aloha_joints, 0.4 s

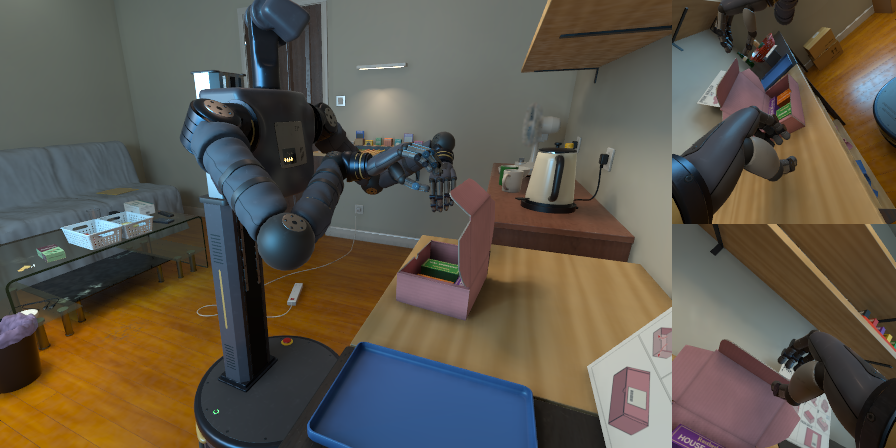R joints 56 24 -82 135 -35 -100 71, 491 -21 1014, 85 2 -53, 53 4 85, 29, tips 15 25 124, 21 68 126, 4 68 125, -13 69 122, -28 71 109. L joints 22 42 -3 109 89 -93 -54, 460 247 882, 12 -16 -98, -13 98 -18, 28, tips 15 -25 124, 21 -69 125, 4 -68 125, -12 -69 121, -27 -71 109. Torso joints 619. Base. Camera 647 -780 1154, -43 85 -31, 89 45 -1
[0.379, 0.732, -0.045, 1.894, 1.553, -1.629, -0.940, 0.29, 0.015, -0.025, 0.124, 0.021, -0.069, 0.125, 0.004, -0.068, 0.125, -0.012, -0.069, 0.121, -0.027, -0.071, 0.109, 0.985, 0.416, -1.427, 2.349, -0.610, -1.748, 1.243, 0.30, 0.015, 0.025, 0.124, 0.021, 0.068, 0.126, 0.004, 0.068, 0.125, -0.013, 0.069, 0.122, -0.028, 0.071, 0.109, 0.619, 0.000, 0.000, 0.000]

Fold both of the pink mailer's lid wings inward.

[0.250, 0.786, 0.068, 1.976, 1.589, -1.614, -0.921, 0.29, 0.015, -0.025, 0.124, 0.021, -0.069, 0.125, 0.004, -0.068, 0.125, -0.012, -0.068, 0.121, -0.027, -0.071, 0.109, 0.978, 0.362, -1.454, 2.356, -0.631, -1.762, 1.223, 0.30, 0.015, 0.024, 0.124, 0.021, 0.069, 0.125, 0.004, 0.068, 0.125, -0.012, 0.070, 0.121, -0.028, 0.071, 0.109, 0.620, 0.015, 0.000, -0.056]
